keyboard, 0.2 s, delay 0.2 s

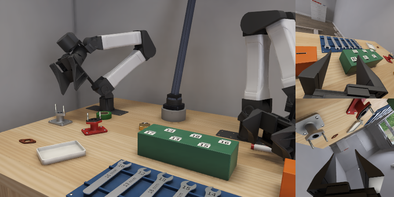R -280 190 911, -12 45 -88, 89 -35 -30, 58. L 270 204 575, -84 15 -52, -54 -14 83, 75. Camera 319, 0 23 97, 100 -2 0

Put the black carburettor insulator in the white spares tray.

R> d18 r8 s16 i6 e4 l2
